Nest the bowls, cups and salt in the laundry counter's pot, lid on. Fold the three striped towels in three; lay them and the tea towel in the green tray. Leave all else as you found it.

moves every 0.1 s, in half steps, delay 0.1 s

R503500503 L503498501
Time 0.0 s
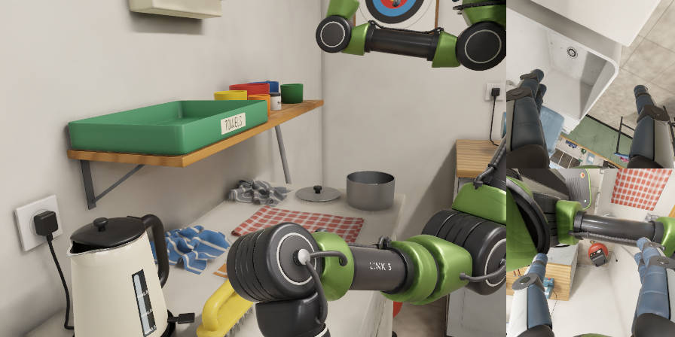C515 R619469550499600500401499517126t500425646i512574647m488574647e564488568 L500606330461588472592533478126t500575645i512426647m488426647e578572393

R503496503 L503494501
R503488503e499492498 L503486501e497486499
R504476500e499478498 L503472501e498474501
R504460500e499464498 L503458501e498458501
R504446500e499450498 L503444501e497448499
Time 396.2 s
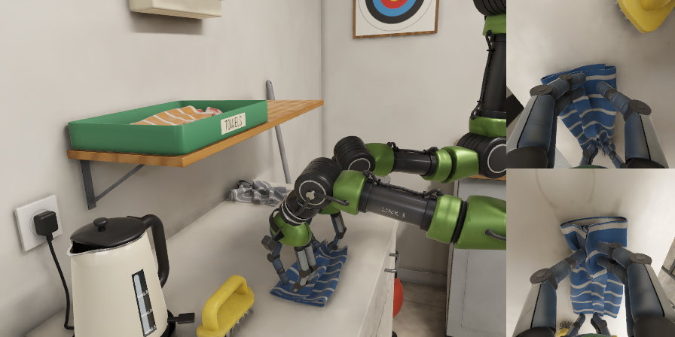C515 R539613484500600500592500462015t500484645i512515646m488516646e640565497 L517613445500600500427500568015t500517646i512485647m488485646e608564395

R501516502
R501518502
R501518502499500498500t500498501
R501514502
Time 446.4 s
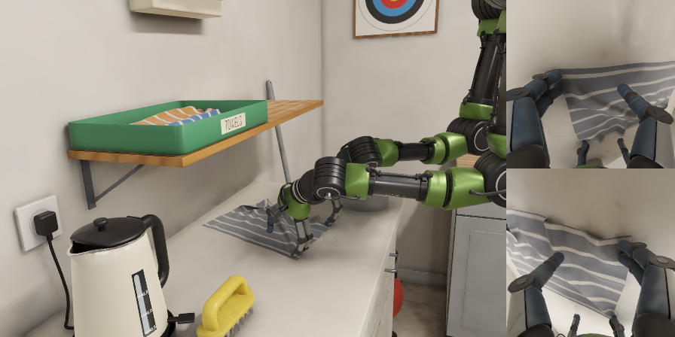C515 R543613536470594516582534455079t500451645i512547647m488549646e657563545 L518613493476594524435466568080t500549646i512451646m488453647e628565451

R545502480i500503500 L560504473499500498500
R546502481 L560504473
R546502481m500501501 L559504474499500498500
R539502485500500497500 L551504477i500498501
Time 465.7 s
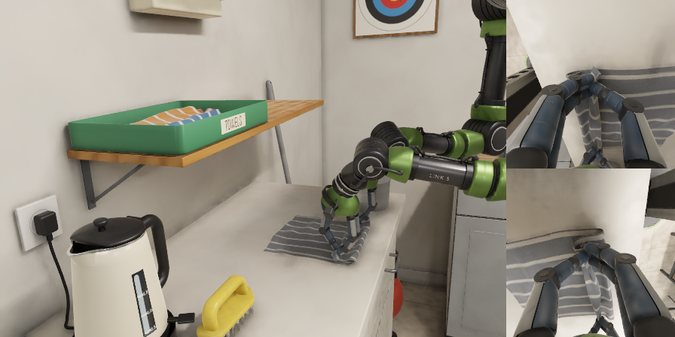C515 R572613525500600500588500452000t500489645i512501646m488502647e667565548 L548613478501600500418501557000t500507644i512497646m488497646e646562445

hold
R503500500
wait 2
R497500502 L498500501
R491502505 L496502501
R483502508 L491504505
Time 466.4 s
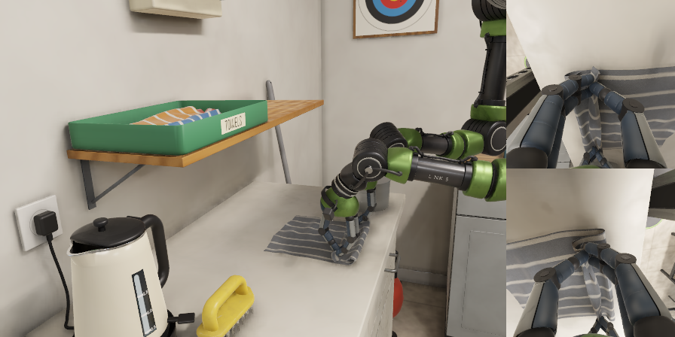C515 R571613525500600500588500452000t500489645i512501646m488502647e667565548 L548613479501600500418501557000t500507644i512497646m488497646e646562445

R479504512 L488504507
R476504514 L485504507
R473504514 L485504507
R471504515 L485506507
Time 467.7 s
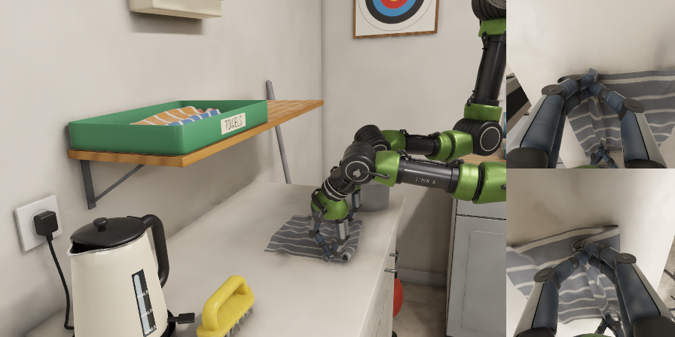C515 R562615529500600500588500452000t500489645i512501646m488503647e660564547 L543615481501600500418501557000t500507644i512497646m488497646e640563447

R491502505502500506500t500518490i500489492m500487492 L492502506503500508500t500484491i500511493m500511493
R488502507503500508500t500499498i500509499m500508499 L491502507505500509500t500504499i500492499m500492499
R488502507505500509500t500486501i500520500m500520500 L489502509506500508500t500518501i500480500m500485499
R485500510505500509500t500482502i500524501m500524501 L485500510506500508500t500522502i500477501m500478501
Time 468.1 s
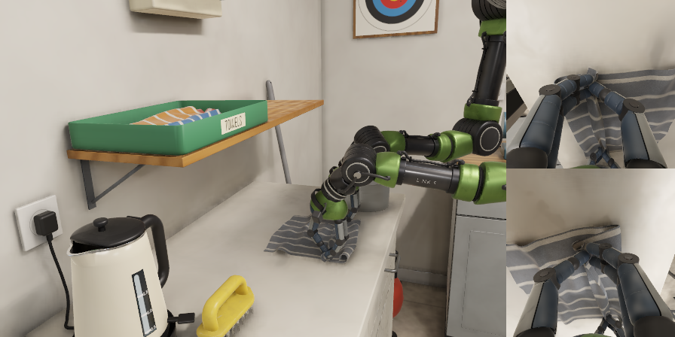C515 R561615530498600501588503452000t500489643i512504645m488505646e660564547 L542616482497600501418497557000t500508643i512493645m488494645e640563447

R479498512505500509500t500483502i500522501m500521501 L479500512506500508500t500519502m500480501
R473498514505500509500t500492500i500511500m500510500 L473498514505500509500t500508501i500491501m500488501
R468496515505500509500t500498500i500504500m500503500 L470496516505500509500i500498500
R468498515 L468496518m500499500
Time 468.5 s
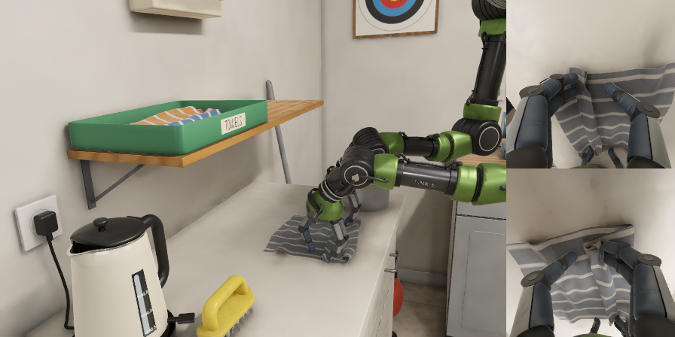C515 R556615532492600504587509452037t500472645i512526646m488527647e659564546 L537616484493600505418491557037t500528646i512473647m488474646e639564447

R470498516t500501500m500499500 L468498518
R470498516 L468498518
R468496518 L468498518
R470498516 L471498518
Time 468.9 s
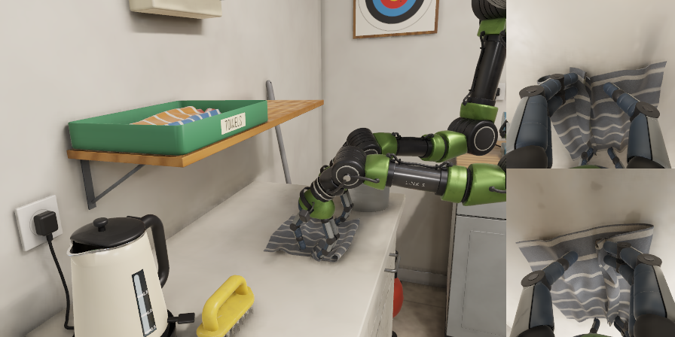C515 R552615534491599505587510452036t500473645i512526646m488526647e656563546 L533616487491599505418490557037t500528646i512474646m488474646e635564448

R471498515 L474498516
R474498513 L476498514
R474498513 L476498511
R477498513 L476498511
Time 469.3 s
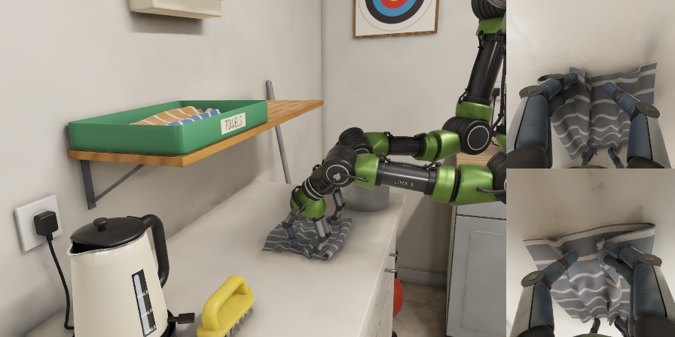C515 R546615537491599505587510452036t500473645i512526646m488526647e651562546 L528616490491599505418490557037t500528646i512474646m488474646e629565450

R477500513 L474498513
R476498511 L477498513
R474498513 L476496514
R473492514 L473492514
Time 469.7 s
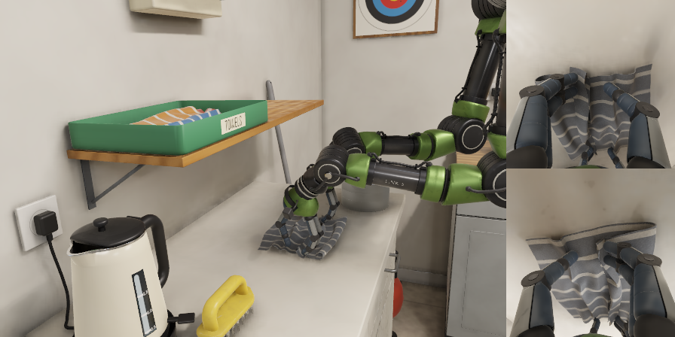C515 R543615539491599505587510452036t500473645i512526646m488526647e649562545 L524615491491599506418490557037t500528646i512474646m488474646e626565451

R468484518 L467486516
R465480517 L464478519
R464478519 L464478519
R473482514 L473482514
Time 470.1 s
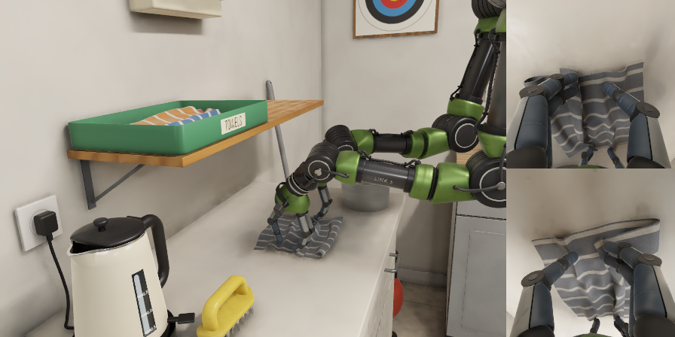C515 R537613542491599505587510452036t500473645i512526646m488526647e643560545 L518613494491599506418490557036t500528646i512474646m488474646e619565453

hold
hold
hold
hold
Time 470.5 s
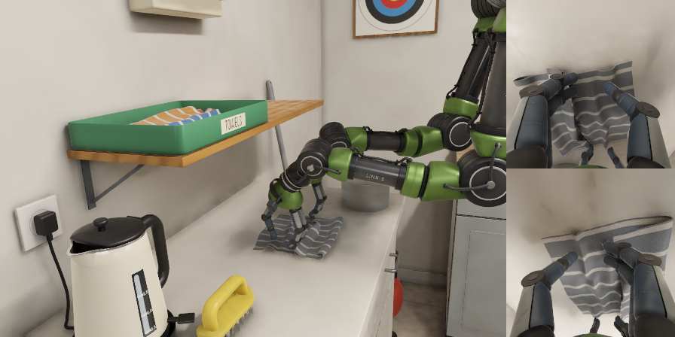C515 R535611543491599505587510452036t500473645i512526646m488526647e641559545 L516612495491599506418490557036t500528646i512474646m488474646e617565454

hold
hold
L504498502
L504498502
L504498502
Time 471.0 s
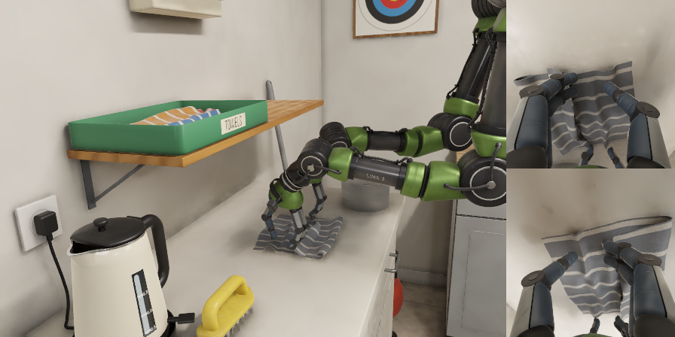C515 R535611543491599505587510452036t500473645i512526646m488526647e641559545 L516612495491599506418490557036t500528646i512474646m488474646e617565454

hold
hold
R503494500t500508500i500492500m500491500 L503494500t500491500i500508500m500508500
R503488500t500503500i500498500m500498500 L504490499t500496499i500502500m500502500
R503480500t500512497i500491498m500491498 L507482499t500487496i500509498m500509498
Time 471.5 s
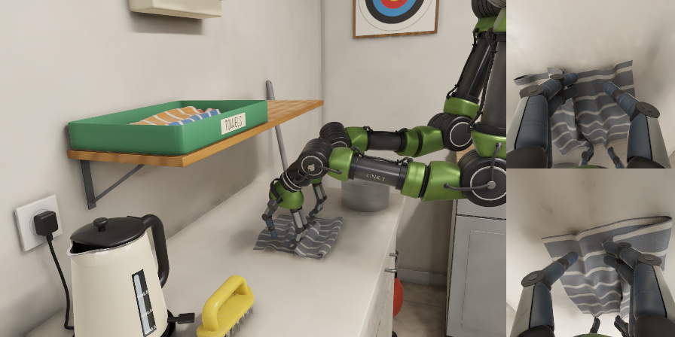C515 R535611543491599505587510452030t500476645i512523647m488523647e641559545 L516612495491599506418490557030t500524646i512477646m488477646e617565454

R506476498t500505500i500495500m500495500 L512478496t500495500i500505500m500504500
R515478493498500497500 L522480493498498497500t500497501
R526482487496498495500t500501502i500497501m500497501 L531486488498498494500t500499502i500503501m500502501
R536490481495498491500t500504499i500497499m500496499 L540492486495498491500t500499500i500501500m500501500
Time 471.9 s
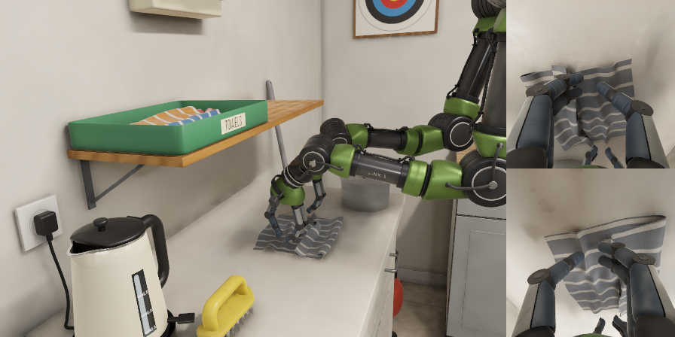C515 R535608543491599505587510452018t500482645i512518646m488518646e641559545 L518609495491599505418490557019t500517645i512482646m488481646e618565453

R541496478495498491500t500515494i500488496m500488496 L546498484495498491500t500488495i500509497m500509497
R544500475494498489500t500504499i500497499m500497499 L550502483493496491500t500499500i500501500m500502500
R544502475494496489500t500497501i500501501m500502501 L552504482493496491500t500495498i500504499m500504499
R547502476494496489500 L550504483493496491500t500506503i500497502m500498502
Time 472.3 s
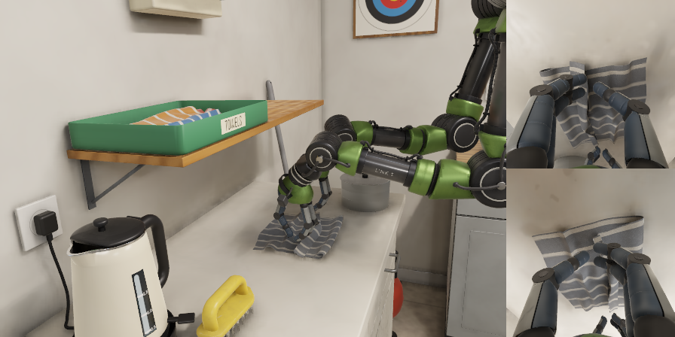C515 R541607539495600502588505453002t500492642i512511644m488510644e644560545 L524609492496600503417495556007t500511643i512487645m488486645e622565452

R544502475495496491500t500494502 L549504481494498489500i500498501
R538502480495498491500 L542502485495498491500t500504502
R530502484497498492500t500499501 L533502490
L522502493
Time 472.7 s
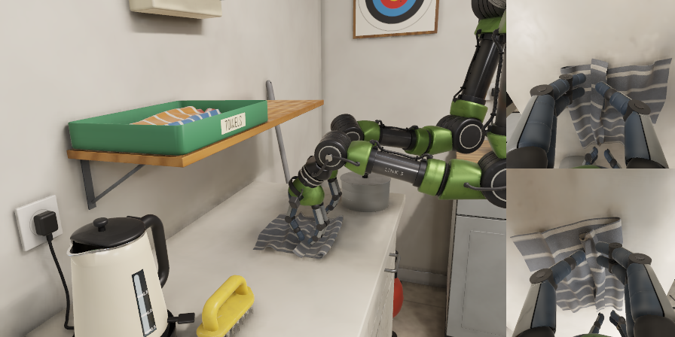C515 R548608535501600499589499455014t500484645i512515646m488515646e647561545 L531610489501600499416501554014t500516646i512485646m488484647e626565451

L513500497499500498500
hold
L503498500
hold
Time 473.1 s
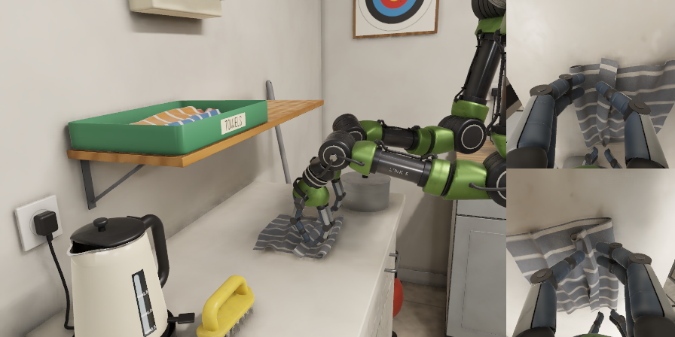C515 R550608534503600498589497455015t500483646i512515646m488515646e648562545 L534610488502600498416503554015t500516646i512485646m488484647e628565450

hold
R508504497 L502504499
R511510494501498502500 L500510497
R517518489501496502500 L499516496501500502500
R518522488502494503500 L499522496
R517526489 L499524496501500504500
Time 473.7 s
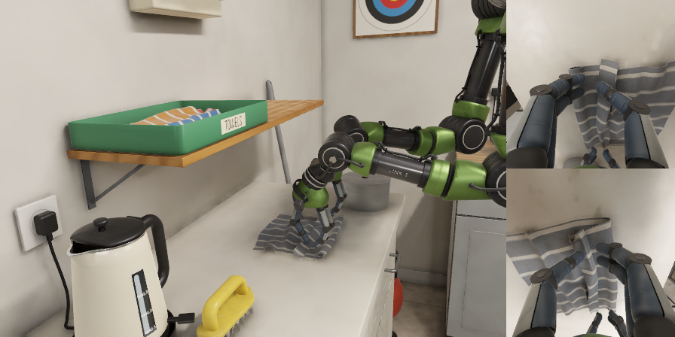C515 R551610533502600499590497456015t500483646i512515646m488515646e650562545 L533612488502600499416503554015t500516646i512485646m488484647e628565450

R512526493500496503500 L500524497
R506526495 L502522499
R503526498 L502520499
R503522500 L503516500
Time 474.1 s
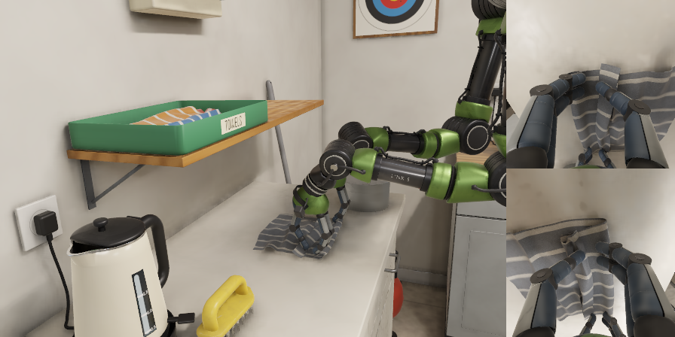C515 R552614532501600499591499458015t500483646i512515646m488515646e652562545 L533615487501600499416501554015t500516646i512485646m488484647e629565450

R503516500 L503512500
L503508500
Lt500501500
R503504500 Lt500502500
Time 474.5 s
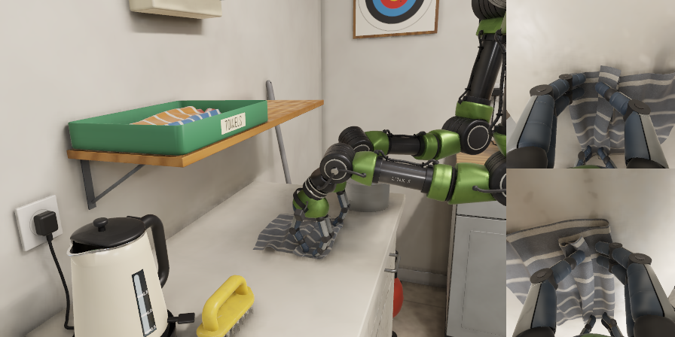C515 R552616531501600499591499458014t500484646i512515646m488515646e652562545 L533617488500600499416500554014t500515645i512485646m488484647e629565450

hold
Lt500502501
Lt500502501
Rt500495500i500505500m500505500 Lt500508501i500495500m500495499
R500504503t500485500i500513500m500513500 L498506501t500518501i500484500m500485499
R495504504t500473499i500521500m500521500 L497506502t500530500i500473499m500473499
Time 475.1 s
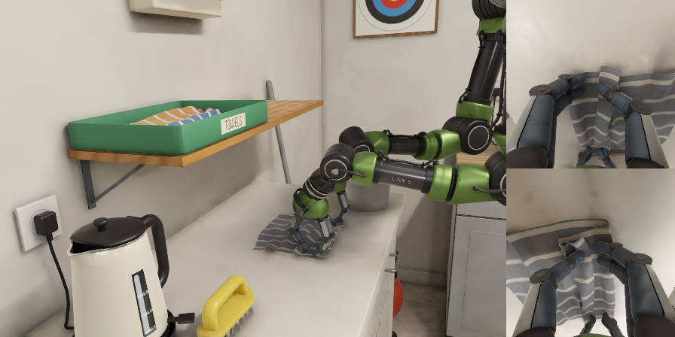C515 R552616532501600499591499458017t500483645i512517646m488517646e652562545 L533617488500600499416501554016t500517644i512483646m488483646e629565450

R492502506t500462498i500528500m500532500 L494504505t500541499i500462498m500463498
R492502503t500455495i500536499m500542498 L494504505t500548495i500456495m500466499
R492502503t500452492i500531500m500545496 L494504505t500550491i500467498m500473500
R492502503t500459490m500543493 L494502505t500539489i500485501m500486501
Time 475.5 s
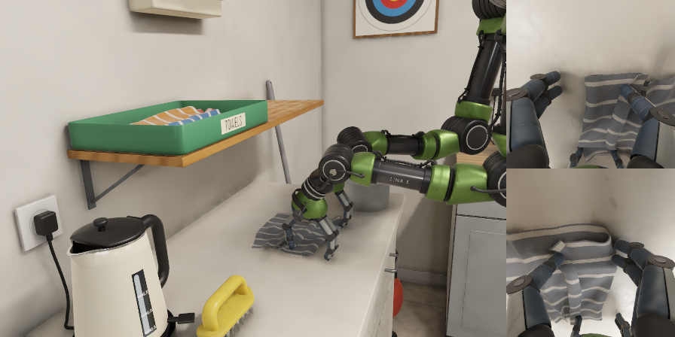C515 R551617532501600499591499458088t500443643i512549647m488547646e651562545 L532617488500600499416501554098t500560643i512443644m488446646e628565450

R492498503t500491500i500509500m500514498 L494500505t500524492i500499503
R495498504t500512506m500496502 L495498507t500493504
R495498504t500519508m500488504 L495498507t500479509i500504501
R495498504t500513505m500491503 L495498507t500477509
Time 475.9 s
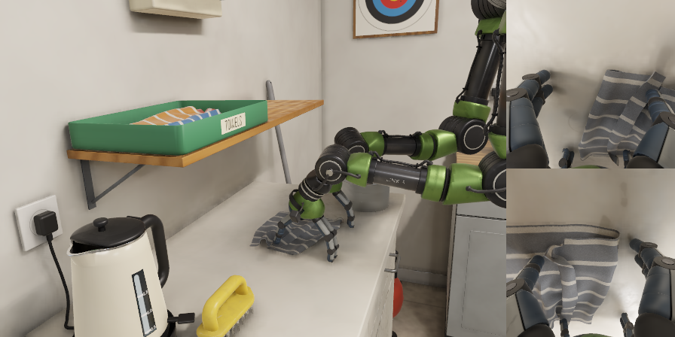C515 R550617533501600499591499458123t500427642i512563647m488570644e650562545 L531618489501600499416501554126t500584638i512436646m488436646e627565451

R494498505m500495502 L494498505t500485505m500501500
R494500505t500503501 L495500504t500490503
R495500504t500502501 L495502504t500492503
R495500504 L495502504t500493502
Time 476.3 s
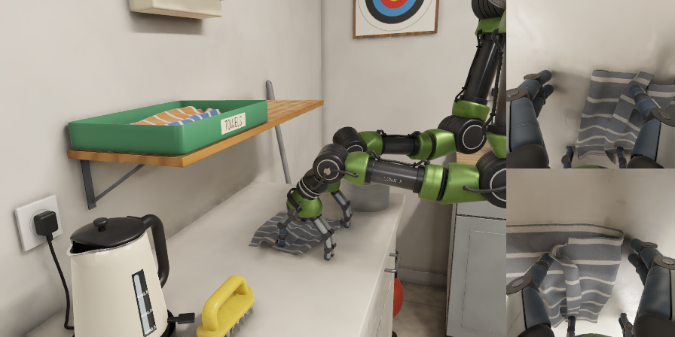C515 R548617533501600499591499458110t500436645i512563647m488564647e649562545 L529617490500600499416500554112t500567644i512437646m488437646e625565451

R495500504 L495502504t500493502
R492500503 L495504504
R492500503 L495504504
R492502503 L495504504
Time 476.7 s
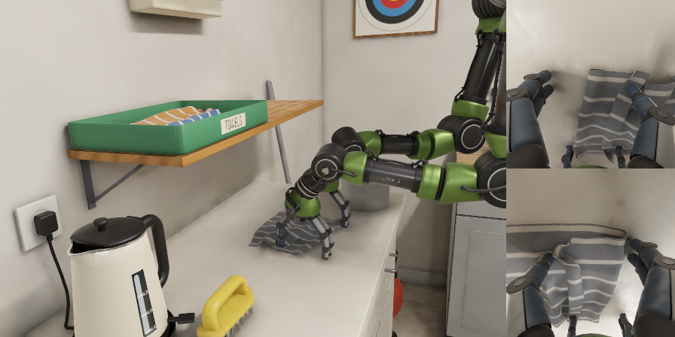C515 R547617534501600499591499458109t500437646i512563647m488563647e648561545 L528617491500600500416500554108t500562646i512437646m488437646e624565451

R492502503 L495504504t500498501
R492502503 L495506504
R492500503 L494506505t500501500
R492500503 L494506505t500502500
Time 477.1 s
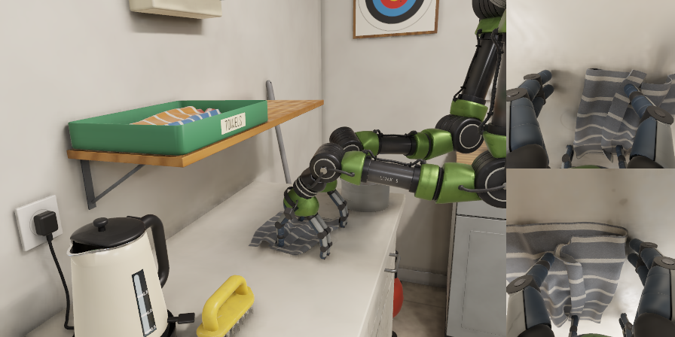C515 R546617534501600499591499458109t500437646i512563647m488563647e646561545 L527617491499600500416499554105t500560647i512437646m488437646e623565452

R494502505t500499500 L494506505t500503500
R494502505 L495506504t500503499
R494500505 L497506505t500503499
R492500503 L495504507t500503499
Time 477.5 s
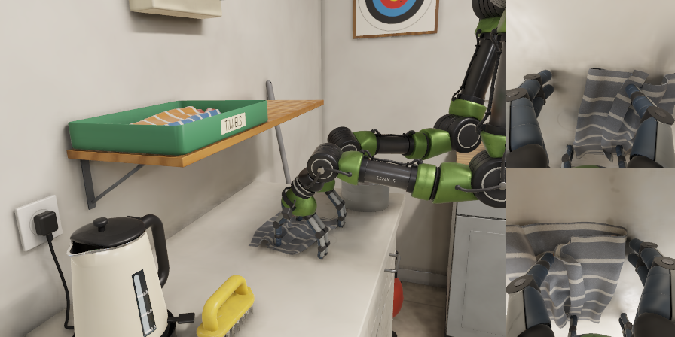C515 R545617535501600499591499458109t500436646i512563647m488563647e645561545 L526617492499600500416500554108t500562646i512437646m488437646e622565452

R492500503t500499499 L494504505
R492500503500500500500 L494504505
R492500503 L494504505
R492500503 L495502504499500498500
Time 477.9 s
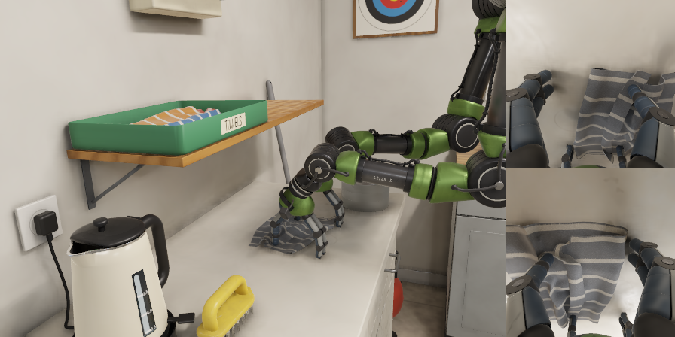C515 R543617536501600499591499458110t500436645i512563647m488563647e644560545 L524617493500600500416500554110t500565645i512437646m488437646e620565453

R495498504502500503500 L495502504501500502500
R495496504503500508500 L497500502504500505500
R497492502506500513500 L497496502507500509500
R498488501508500517500t500500501 L500492503508500514500
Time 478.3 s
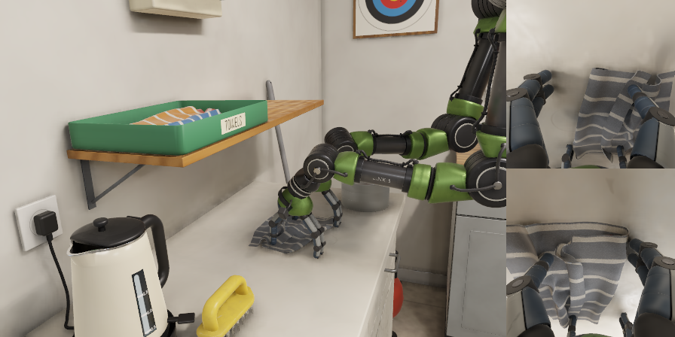C515 R542616536498600501591502458110t500435645i512563647m488563647e644561545 L523617494498600501416497554111t500565645i512437646m488437646e621565453

R502488499508500519500 L503488500511500517500
R504486499508500519500 L504486499511500520500t500499501
R504490499507500515500 Lt500499500
L503494500505500509500
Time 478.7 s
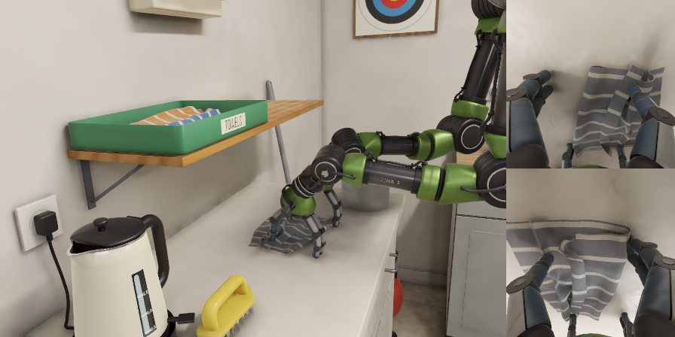C515 R542615536488599505590513458110t500435646i512563647m488563647e649562545 L523615494489599507417487554111t500565646i512437646m488437646e625565451

hold
hold
hold
R503500500
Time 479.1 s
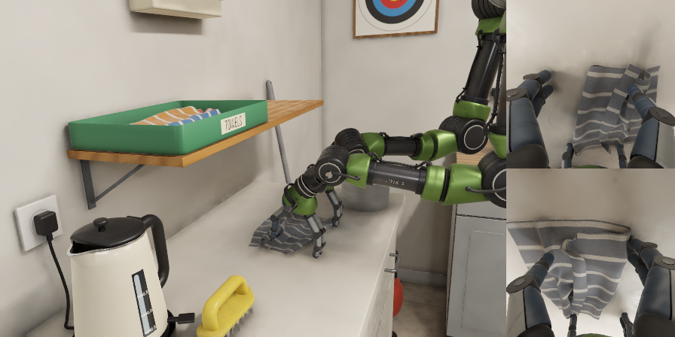C515 R542614536487599506590515459110t500435646i512563647m488563647e649562545 L523615494488599508417485553110t500564645i512437646m488437646e626565451

Rt500503500i500496500m500496500 L503498500t500495500i500505500m500505500
R503494500t500511500i500488500m500488500 L503494500t500487500i500513500m500513500
R504486499i500488500 L503488500i500513500m500513500
R504478499t500511500i500488500m500488500 L503480500t500488500i500513500m500513500
R504472499t500511500i500488500m500488500 L502476499t500488500i500513500m500513500
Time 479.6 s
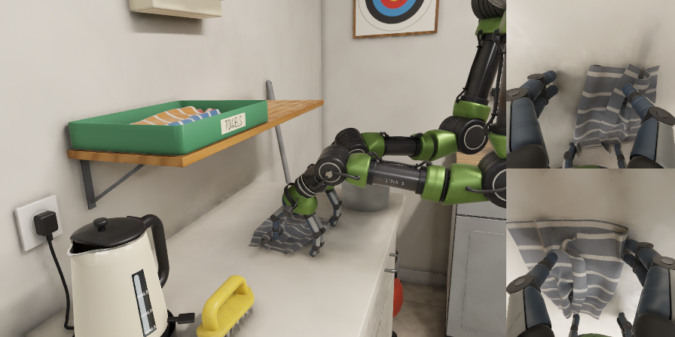C515 R542613536487599506590515459091t500445646i512553647m488553647e650562545 L523614494487599508417485553088t500553645i512448646m488448646e626565451

R504468499t500511500i500488500m500488500 L502472499t500488500i500513500m500513500
R506468498t500511500i500488500m500488500 L500472500t500488500i500513500m500513500
R503472495498502501500t500511500i500488500m500488500 L500476503501502502500t500488500i500512500m500512500
R501480494501504502500t500511500i500488500m500488500 L497482505501504502500t500488500i500512500m500512500
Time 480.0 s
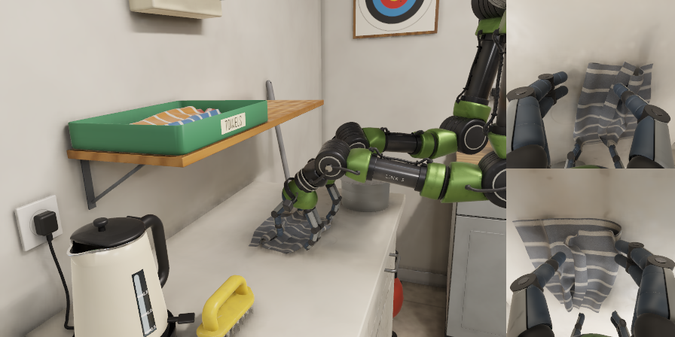C515 R542609536486599506590515459065t500457646i512539647m488540647e650562545 L523610494487599508417485553060t500539645i512462646m488462646e626565451

R499488493t500512500i500488500m500488500 L495488507501506502500t500488500i500512500m500512500
R498492494501504502500t500512500i500488500m500488500 L492494506501506502500t500488500i500512500m500512500
R499498493501504502500t500513500i500488500m500488500 L492496506501506502500t500488500i500512500m500511500
R499498496500506503500t500513500i500488500m500488500 L494498505501506502500t500494500i500504500m500504500
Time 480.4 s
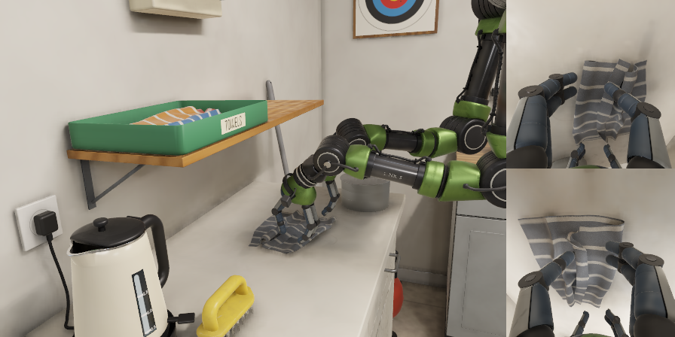C515 R542607535486599507589516457042t500469646i512528647m488528647e649562545 L522609495487599509418484555036t500527645i512474646m488474646e625565451

R501500494t500505498i500497499m500497499 L494498505501506502500t500492498i500506499m500506499
R501498494500504503500t500514495i500490497m500490497 L495498507501506502500t500497500i500503500m500503500
R499500493501504502500t500503499i500498499m500498499 L495498507t500497500i500504500m500504500
R498498494501504502500t500513496i500490497m500490497 L495498507501504502500t500500501i500501500m500500501
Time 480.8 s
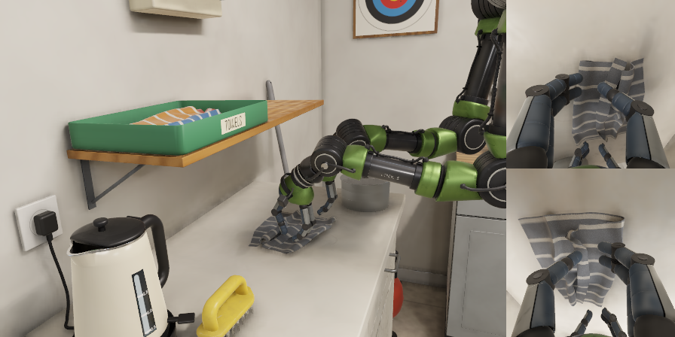C515 R542607534485599507588517455021t500481644i512518646m488519646e649562544 L521609495487599510420483558019t500518645i512482646m488481646e624565451

R498500494501504502500t500518493i500485495m500485495 L495498507501506502500t500488495i500509497m500509497
R498498494501504502500t500500501i500500501m500500501 L494498505501506502500t500499500i500501500m500502500
R499498496501504502500t500505499i500495499m500495499 L495498504501506502500t500494498i500505499m500505499
R499498496501504502500t500487506i500509504m500509504 L495498504501506502500t500505502i500497501m500497501
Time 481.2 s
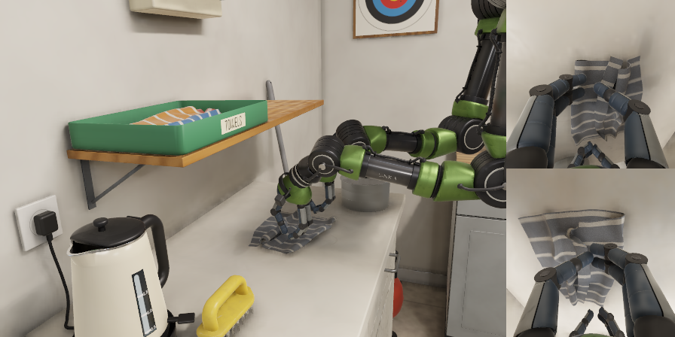C515 R541607533485598508586518453000t500494641i512508644m488508644e648561543 L519609497486598511422482560009t500512643i512487645m488486645e622565452

R501498494501506502500 L497498505t500504502i500498501m500498501
R499500493 L495498507501506502500m500498501
R499500493500504503500t500496501 L495498507t500502501
R499500493500504503500 L495498507501506502500
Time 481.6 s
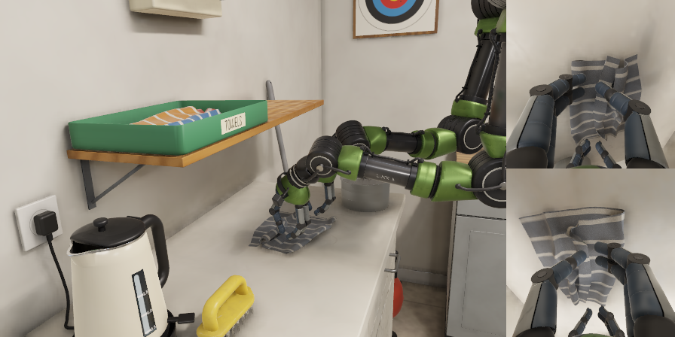C515 R540607532484598509585518451013t500484645i512514646m488515646e647561543 L519609497486598512424482562014t500516645i512485646m488485646e622565452

R499500496502504503500 L495498507501506502500
R499500496501504502500 L495498507
R501498494501504502500 L494498505500504503500
R501498494501504502500 L494498505501504502500
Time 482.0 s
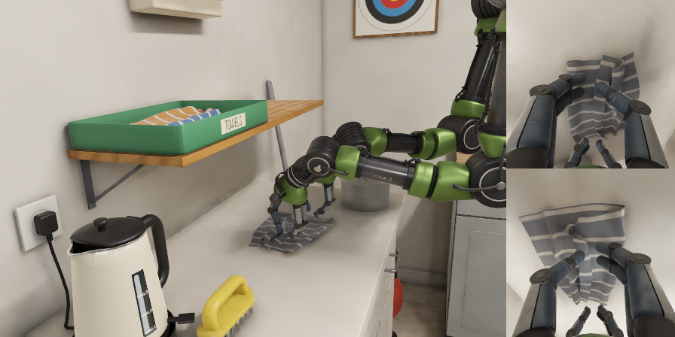C515 R540607531483598510584520449015t500483645i512515647m488515647e647561542 L517608498485598513426481564015t500516646i512485646m488484646e620565453

R499498496501504502500 L497498505502504503500
L498498504501504502500
hold
hold
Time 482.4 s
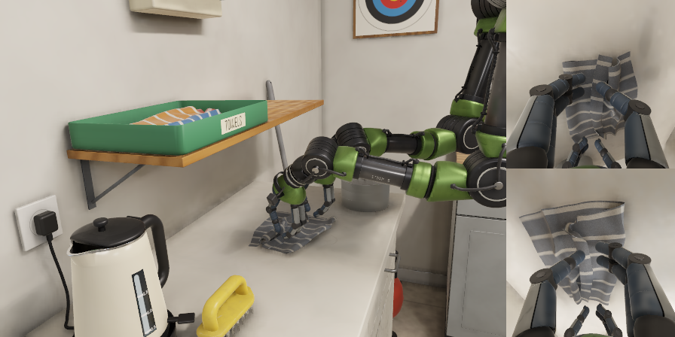C515 R539607531483598511583521448015t500483645i512515647m488515647e646561542 L516608499485598514427479566015t500516646i512485646m488484646e620565453

hold
R503504500 L503504500
R503510500 L500510500
R500520500 L500518500
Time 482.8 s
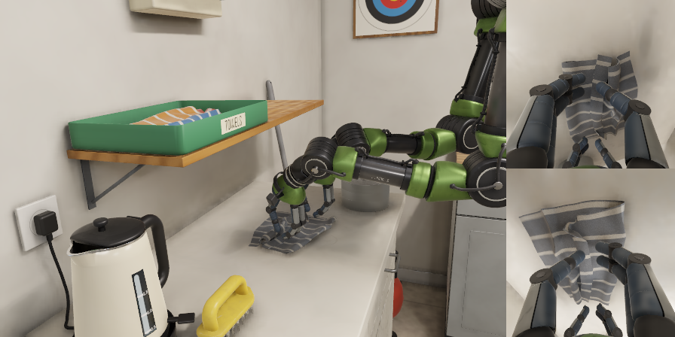C515 R539607531483598511583521447015t500483645i512515647m488515647e646561542 L516609499485598514428480566015t500516646i512485646m488484646e619565453

R500526500499500498500 L500524500499500498500
R498530501 L500528500
R501530502 L501528502
R501526502 L501524502
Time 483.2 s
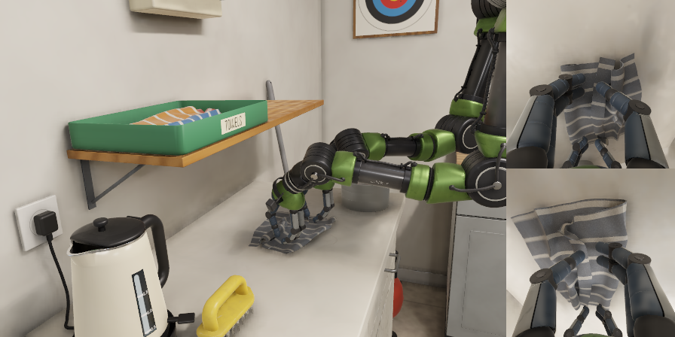C515 R539612530484598511583520447015t500483645i512515647m488515647e645561542 L516613499486598513428480566015t500516646i512485646m488484646e619565453

R501522502 L503520500
R501516502 L503514500
R503512500 L503510500
R503506500
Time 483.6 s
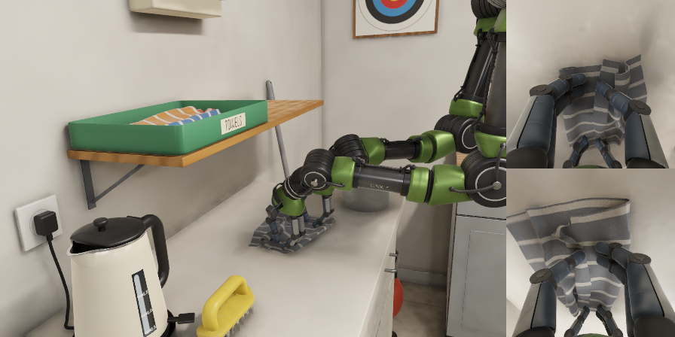C515 R539615531484598511583520447015t500483645i512515647m488515647e645560542 L516616499486598513428481566015t500516646i512485646m488484646e619565453

hold
hold
R509500498 L510502497i500499501
R516500495499498498500 L521502491500498500500
R528500490499496498500 L534502485500496500500
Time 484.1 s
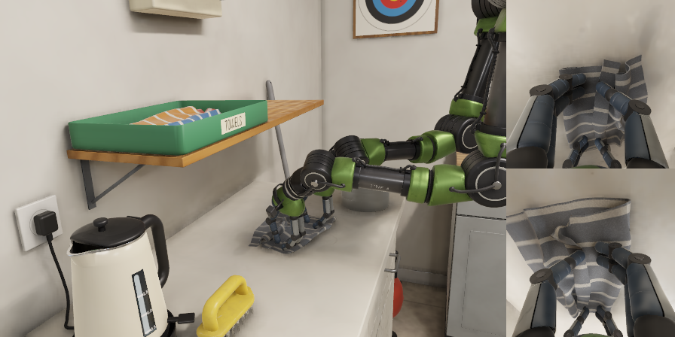C515 R539616530484598511583520447014t500483645i512515646m488515646e646561542 L516616499486598513428480566014t500516646i512486646m488485646e620565453

R536500487500494500500 L545500480500494500500
R540500483500492500500i500501500 L553500476499492498500
R542500482 L555500476499492498500i500496502m500498501
R542500482500492500500i500502501 L555500476500492500500
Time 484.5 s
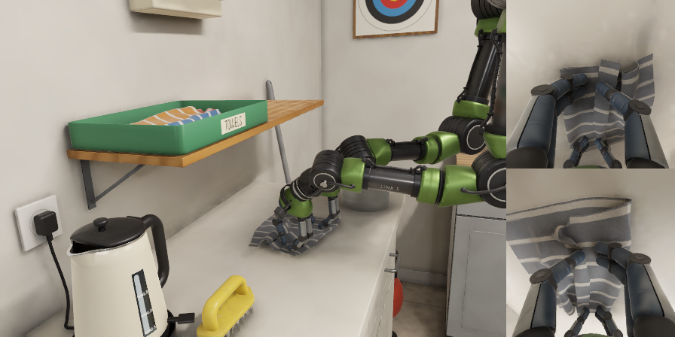C515 R544616528484598510584519450014t500483645i512515646m488515646e651562543 L522616496485598513426481564013t500516646i512486646m488485646e627565450

R543500484m500502501 L554502475500492500500
R542500482500492500500 L554502475500492500500i500496501
R543500484500492500500 L556502474
R542500482500492500500 L557502475500494500500i500495501
